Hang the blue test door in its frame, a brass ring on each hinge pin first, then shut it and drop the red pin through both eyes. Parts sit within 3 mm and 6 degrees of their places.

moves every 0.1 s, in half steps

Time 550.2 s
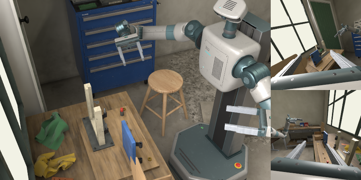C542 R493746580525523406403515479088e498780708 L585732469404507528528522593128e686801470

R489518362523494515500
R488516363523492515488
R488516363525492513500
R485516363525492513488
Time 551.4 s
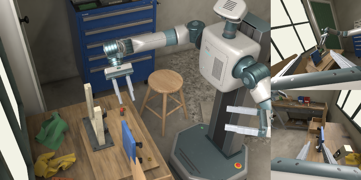C542 R485754512527563427405504468049e479756632 L585732469404507528528522593128e686801470

R488522376520494514500
R492526389519496513500
R497526413515496511500
R498526439511498507500
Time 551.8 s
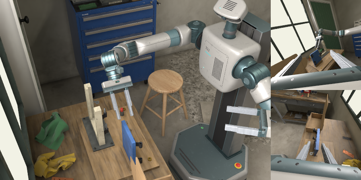C542 R484758492524573437406501465049e486746610 L585732469404507528528522593128e686801470

R500518466507498505500
hold
hold
hold
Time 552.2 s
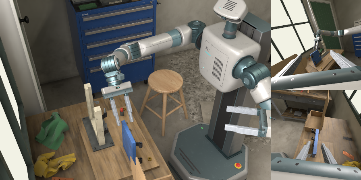C542 R484760488523576439407500464049e488744604 L585732469404507528529522593128e686801470

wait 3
R501498504
R502496506
hold
hold
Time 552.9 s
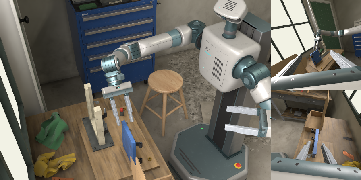C542 R484760488523576439407500464049e488744605 L585732469404507528529522593128e686801470

R501498504
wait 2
R503510495499500498496
R507524484499500498493
R512538471
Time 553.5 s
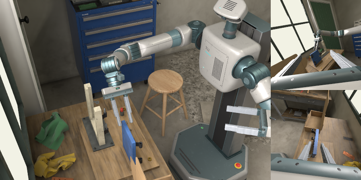C542 R484762487524575439407500464042e489745604 L585732469404507528529522593128e686801470

R515546466
R517548462
R517550462498502501496
R515542466
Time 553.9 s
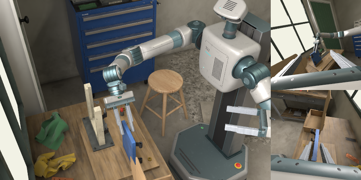C542 R486770481524575439407501464038e491748599 L585732469404507528528522593128e686801470

R513536473
R508522485500500500500
hold
R503500500
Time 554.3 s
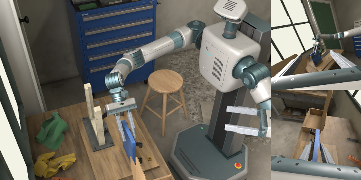C542 R488775477523575439407500465038e493751597 L585732469404507528529522593128e686801470

R503498503500500500494
hold
R501496502500500500468
hold
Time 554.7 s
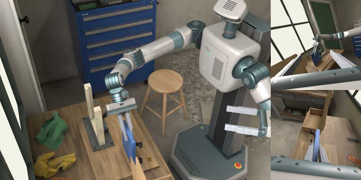C542 R488775477524575439407500465015e493751597 L585732469404507528529522593128e686801470

hold
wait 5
R503496503
hold
hold
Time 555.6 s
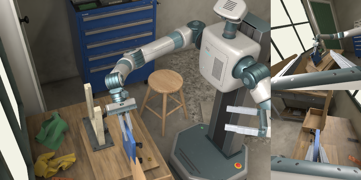C542 R488775477523576439407500465016e493750596 L585732469404507528529522593128e686801470

R501476504 L481498503
R499454508 L457498502
R494426521 L425498501
R487408540 L398498501
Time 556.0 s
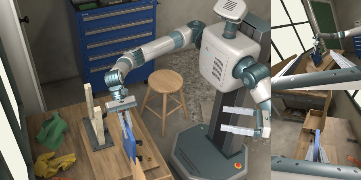C542 R488770477524576439407501464016e493747596 L580732468404507528529522593128e685799468

R475396563 L378498499
R465392582 L365498500
R459394596 L361498498
R457398600 L362498499
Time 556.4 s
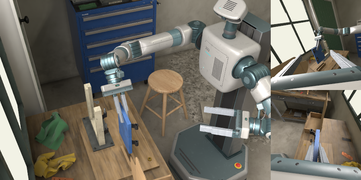C542 R483754488523576439406500465016e489739604 L559732468404507528529522593128e681788460

R460412598 L377498498
R463426589498500501500 L392498497
R467438581498502501500 L405498497
R467446578 L411498495
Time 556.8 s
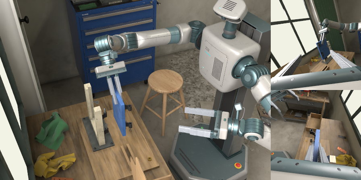C542 R476741503523575438406500465016e485733614 L540732467404507528529522593128e675774452

R464450581500504500500e484488546 L411498497e407504474
R462454585e485490547 L408498497500498500496e387530481
R457454597500506500500e483490560 L406500501500498497500e378536486
R449454610499508498500e480488572 L408506503500496494485
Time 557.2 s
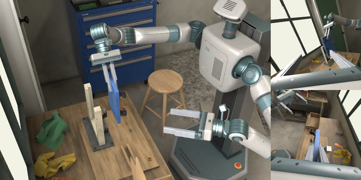C542 R470734515522576438406500467016e482731623 L525732466404507528529521593124e659775448

R446462612499514498500e480492578 L421528507502490487500
R445474602500516500500e485500578 L441558514503484479481
R449486570500516500500 L463590518507478471500
R453492538500514500500 L480614520507474465481
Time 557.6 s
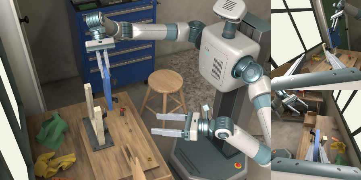C542 R461730532517575436403500475016e479730636 L513740468404517522524517595090e649776447

R466496513 L493626522508472464500
L498632523509472461481
L502632527509472461500
L502632530509472461494
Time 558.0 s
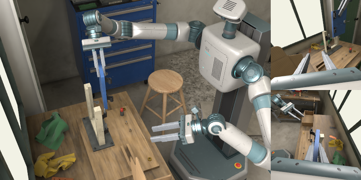C542 R456730533515575436402500478016e479729637 L512761471407536508512508599052e647779448

L503632531507472459500
L500632531507472459500
L499630530507472459500
L497628527507472462500
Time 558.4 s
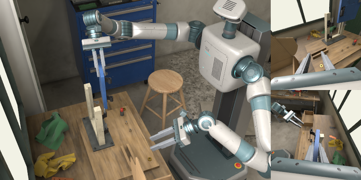C542 R456730533514575436402500478016e479729637 L512783475417555497497502600046e638786450

L494616524507474465500
L493600519505478469500
L490576513505482475500
L491556508503486482500
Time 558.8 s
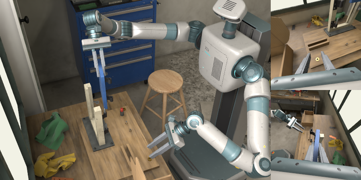C542 R456730533514575436402500478016e479729637 L510801478429569489485500599046e627792454

L494534505502492487500
hold
hold
hold
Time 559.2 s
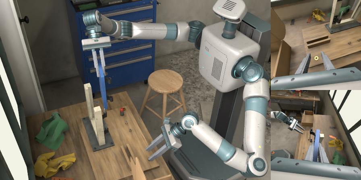C542 R456730533515575436402500478016e479729637 L509805479433573487481500598046e624794456

L501498502
hold
hold
hold
L503496503
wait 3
Le500494497
R503496503 L501496502e504474486
Le508450475
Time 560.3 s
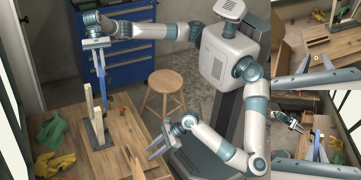C542 R456730533515575436402500478016e479729637 L509805479433573487481500598046e624792455

Le512436468
Le513424466
Le512424468
Le509424471
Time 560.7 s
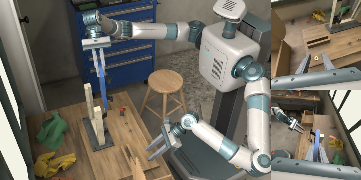C542 R456730533514575436402500478016e479729637 L509805479433573487481500598046e626781450

R503496503 Le508428475
Le505428478
Le504430480
Le501430483
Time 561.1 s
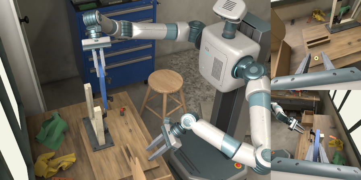C542 R456730533514575436402500478016e479730637 L509805479433573487481500598046e627769446

Le501432486
Le498436489
Le495434491
Le493434492
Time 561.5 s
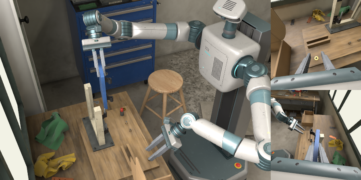C542 R456730533514575436402500478016e479729637 L509805479433573487481500598046e627758444

Le490434495
L503498503500500500500e493436495
Le490436498
Re502498499 Le487434500
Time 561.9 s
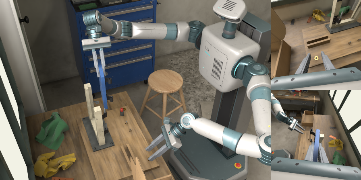C542 R456730533515575436402500478016e479729637 L509805479433573487481500598046e627748443

L501496502e484432503
Le489444502
hold
L503498500
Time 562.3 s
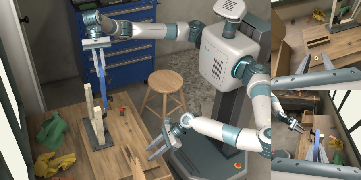C542 R456730533515575436402500478016e479729637 L509805479433573487481500598046e625738443

hold
hold
hold
R486498496498504501500 L500512503500500500494
R471500485498506501500 L500526503
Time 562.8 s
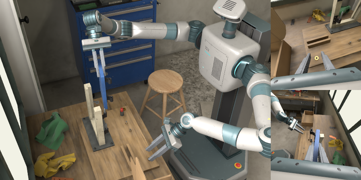C542 R456730533514575436402500479016e479729637 L509806479433573487481500598045e625738443

R465500472 L500538503
R469498464500502500500 L500536503500500500493
R479496463501498502500 L501526502
R487494466501494502500 L501510502498500501497e491504502
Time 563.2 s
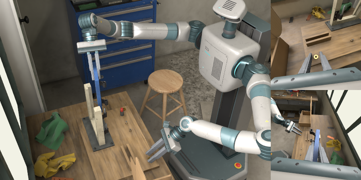C542 R450730527513575436402500480016e480726631 L509812479433573487481500598033e624742443

R495494475498492501500
R500496482498492501500 L503498503500500500470
R498496489498490501500 L501498504500500500500
R498496491500488500500
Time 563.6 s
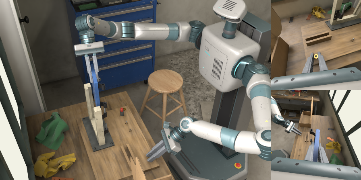C542 R449730523516575436403500476016e482724624 L509812479433573487481500598018e624741443

R498496494500488500500
R497496497500488500500
R500496500500486500500
R498496504500486500500
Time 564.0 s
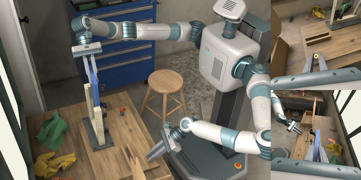C542 R449730522521576438405500468016e485721619 L509812479433573487481500598018e624741443

R502496506498486501500
R505500506498486501500
R505504506498486501500
R505508506500488500500
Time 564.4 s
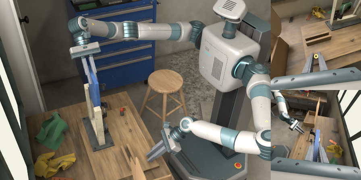C542 R449731522525575439408499461016e487718615 L509812479433573487481500598018e624741443

R505516506500490500500
R505520506
R505518506
hold
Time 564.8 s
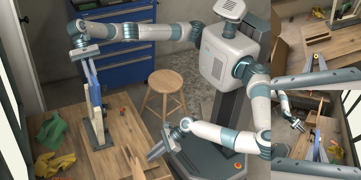C542 R449734522528576441410500457016e487719614 L509812479433573487481500598018e624741443

hold
hold
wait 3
R504496507 L501498502
hold
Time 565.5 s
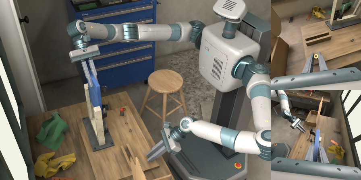C542 R449735522528576441410500457016e487720615 L509812479433573487481500598018e624741443

hold
hold
hold
L501482502
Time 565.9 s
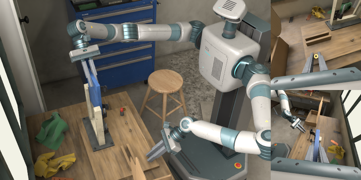C542 R449735522528576441410500457016e486720615 L509812479433573487481500598018e624741443

L500466503
L492446509500498500500
L480436520500496500500e470464508
R502496506 L454434539500494500500e431460517
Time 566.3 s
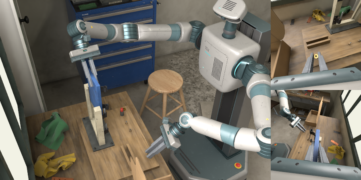C542 R449734522528576441410500457016e486720615 L507804480433573487480500598018e623738444

L430434557500492500500e396460529
L414440571499490498500e372462538
L407446579499490498500e364468548
L406448583498490501500e365468558
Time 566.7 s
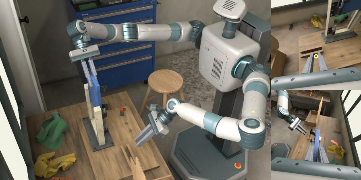C542 R449735522528576441410500457016e486720615 L494795491435574483475500597018e606731449

L408446587498490501500e370468564
L410444588500490503500e377462571
L411442587498490501500
L410442580498490501500
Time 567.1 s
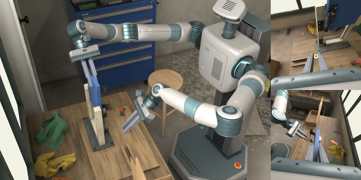C542 R449735522528576441410500457016e486720615 L479787504435573479469500595018e586725459

L411446571498490501500
L418458552501492502500
L428470533501494502500
L442484513501496502500
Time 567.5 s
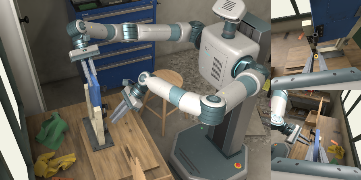C542 R448735523528575441410500457016e487720615 L465781512437573476465500594018e572722471

L453492498
L462498490e479506518
L470500489
L479500491498500501500
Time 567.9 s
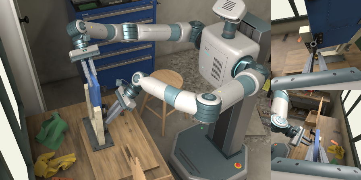C542 R449735522528576441410500457016e486720615 L458781511436573476464500593018e568722474

hold
hold
hold
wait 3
L504502502
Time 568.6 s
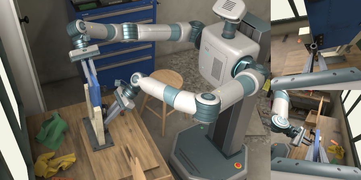C542 R449735522528576441410500457016e486720615 L457781511436573475464500593018e567722475

L506506500
L506510500
L503510500
L503512500
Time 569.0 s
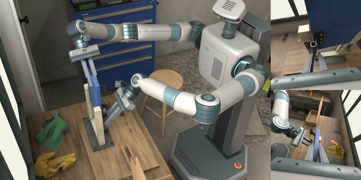C542 R449735522528576441410500457016e486720615 L458782511436573475464500593018e567723474

L503512500
L503512500
L503512503
L504514502
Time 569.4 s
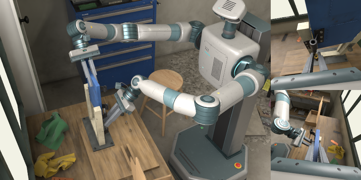C542 R449735522528576441410500457016e486720615 L457785510436573475464500593018e567725474

L503512503
L503512503
L504512502
L504512502
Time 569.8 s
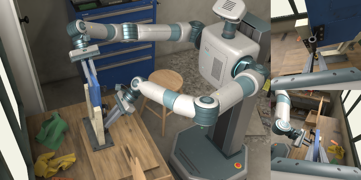C542 R449735522528576441410500457016e486720615 L457787510436573475464500593018e567726474

L504512502
L504512502
L503512503
L503512503
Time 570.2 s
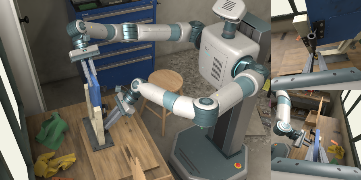C542 R449735522528576441410500457016e486720615 L457789510436573475464500593018e566727474

L503512503
hold
hold
hold
hold
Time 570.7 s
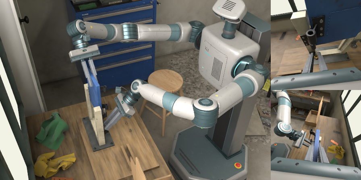C542 R449735522528576441410500457016e486720615 L457791510436573475464500593018e566729474

R505498503 L504498502502500499514
R505502503
R505506503500498497500
R505510503
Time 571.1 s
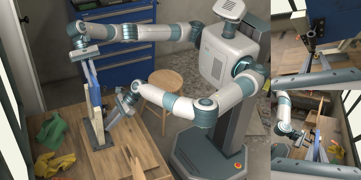C542 R449735523529575441410500456016e486721615 L458791511436573476464500593032e566729474

R505510503 L504496502
R507510505 L508496503
R505510506 L512496505
R505510506 L514496507
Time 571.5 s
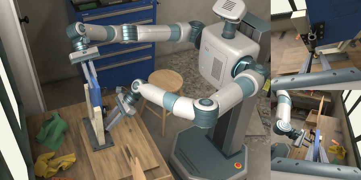C542 R449738523529575441410501456016e486722615 L459791511436573476464500593032e566728474

R505512503500498500500 L515496505
R505512503 L515496505
R505510503 L515496505
R505510503 L515496505e502498499
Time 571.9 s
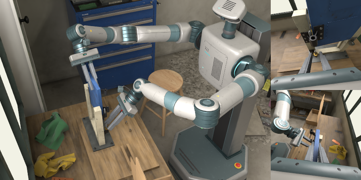C542 R449740523530575442411501455016e485724616 L461791512436573476464500593032e567728473

R505506503 L515496505e502496499
R505504503 L515496505e502496499
L514496507
L514496507
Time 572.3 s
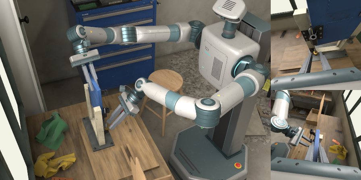C542 R449741523530575442411501455016e485725617 L463790512436573476464500593032e568727472

L512496505
hold
hold
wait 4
R506496500
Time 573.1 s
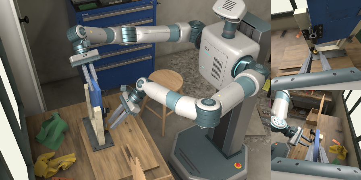C542 R449741523530575442411501455016e484726617 L464790513437573476464500593032e568727472

hold
hold
hold
R505506503499500498500 L518498508498498501500
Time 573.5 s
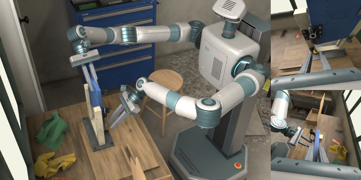C542 R449741523530576442411501455016e485725617 L464790513437573476464500593032e568727472

R505514503 L534496521498496501504
R505524503 L544496549498488501500
R505524503 L545496577498482504505e458496544
R505526503 L537500608498476504500e429494580
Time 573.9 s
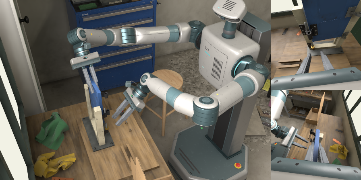C542 R449745523530576442410501455016e484729618 L470790521437572471458500591041e566726474

R505528503 L530506624495472504504e411500605
R504528502499500498500 L527514633497470503500e404506624
R504526502 L529522636497468503500
R504520502 L531528634498468504500
